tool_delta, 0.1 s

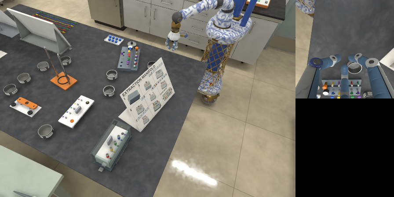R 226 951 1282, -1 100 -1, -56 -1 -83, 21, tips 0 -19 147, 16 9 147, -16 9 147. Base. Camera 1924, 3 78 63, 100 -4 0

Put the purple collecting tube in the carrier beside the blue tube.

R500501501500500500500t500500500i500500500m500500500 B503497499
